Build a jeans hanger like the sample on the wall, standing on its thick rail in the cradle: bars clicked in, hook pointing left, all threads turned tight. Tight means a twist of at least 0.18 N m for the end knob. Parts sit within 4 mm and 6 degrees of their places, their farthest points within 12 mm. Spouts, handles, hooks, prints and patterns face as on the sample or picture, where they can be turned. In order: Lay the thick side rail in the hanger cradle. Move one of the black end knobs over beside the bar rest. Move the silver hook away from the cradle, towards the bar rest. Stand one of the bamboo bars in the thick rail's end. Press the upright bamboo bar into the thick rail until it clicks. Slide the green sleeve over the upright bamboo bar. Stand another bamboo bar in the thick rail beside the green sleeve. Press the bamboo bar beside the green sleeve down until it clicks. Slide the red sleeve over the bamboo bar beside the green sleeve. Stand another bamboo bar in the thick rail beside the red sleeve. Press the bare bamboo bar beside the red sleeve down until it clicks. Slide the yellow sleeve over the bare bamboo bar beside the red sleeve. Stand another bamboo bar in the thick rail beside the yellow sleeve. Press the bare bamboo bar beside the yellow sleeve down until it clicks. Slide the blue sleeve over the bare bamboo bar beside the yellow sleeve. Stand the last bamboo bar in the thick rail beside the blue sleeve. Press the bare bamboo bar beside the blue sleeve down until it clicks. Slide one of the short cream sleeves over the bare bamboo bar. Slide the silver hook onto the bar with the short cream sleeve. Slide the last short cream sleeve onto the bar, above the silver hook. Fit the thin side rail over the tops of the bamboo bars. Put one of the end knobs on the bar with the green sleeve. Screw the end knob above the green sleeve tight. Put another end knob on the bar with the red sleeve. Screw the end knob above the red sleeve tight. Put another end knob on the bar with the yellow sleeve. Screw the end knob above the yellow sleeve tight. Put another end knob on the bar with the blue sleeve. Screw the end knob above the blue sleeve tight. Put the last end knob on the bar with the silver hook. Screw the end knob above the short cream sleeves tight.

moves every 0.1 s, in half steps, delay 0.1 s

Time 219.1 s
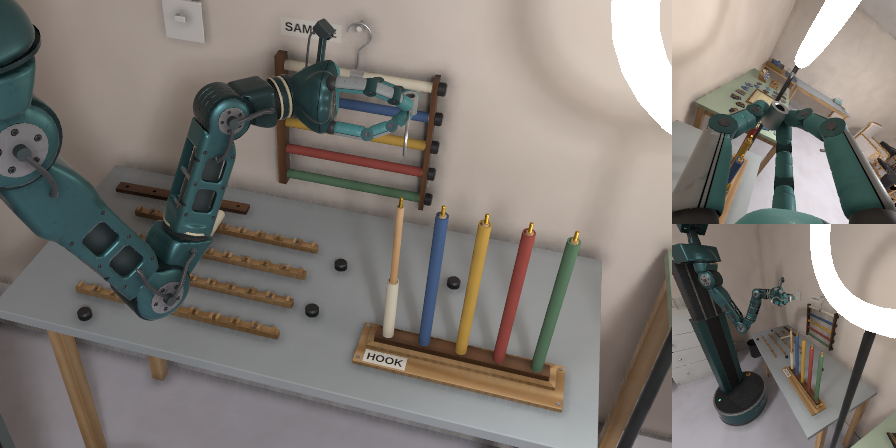C540 R527636474598500479479500402015t500471659i508505653m492505653e440689444

R497554499e493548495
R498546501e497546499
R500542500e501544502
R502540499e504542503
R500544500e500544500
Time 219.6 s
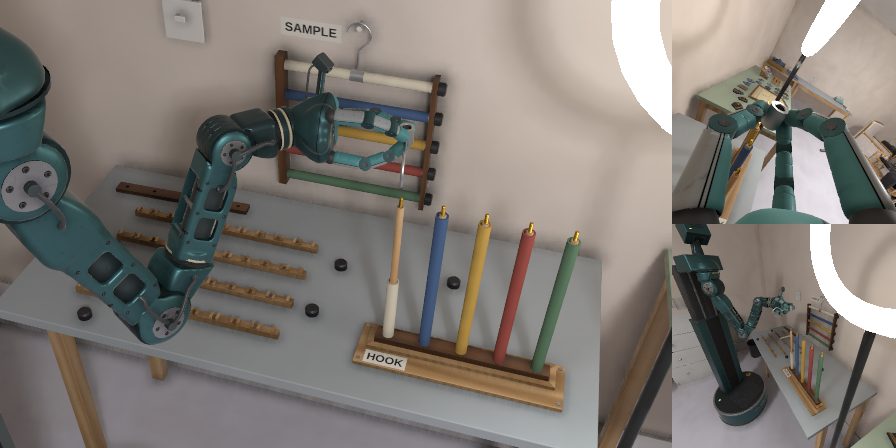C540 R527650474598500479479500402015t500471659i508505653m492505653e439704443

R500542500e501544502
R500544500e500544500
R500542500e500544500
R500544500e500542500
R500536500e504540504
